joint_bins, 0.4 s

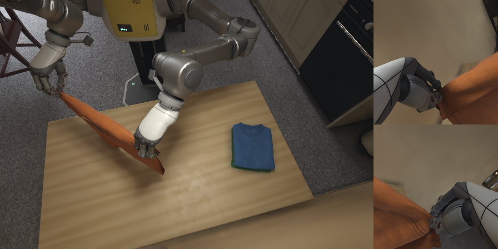R joints 115 60 -83 112 -110 102 -78, 591 -174 337, 24 -15 -96, 80 -52 28, 0, tips 19 49 132, 26 63 136, 7 61 135, -11 56 131. L joints 85 55 -58 91 76 -56 26, 795 138 336, 23 -15 -96, -81 53 -27, 0, tips 19 -52 132, 27 -63 136, 5 -60 135, -11 -55 131. Torso joints 576. Base. Camera 991 242 871, -45 1 -89, 1 100 0

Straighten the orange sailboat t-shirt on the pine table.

120 130 124 125 117 120 126 0 128 128 128 128 128 128 128 128 128 128 128 128 126 117 125 116 121 135 125 0 128 128 128 128 128 128 128 128 128 128 128 128 128 128 128 128
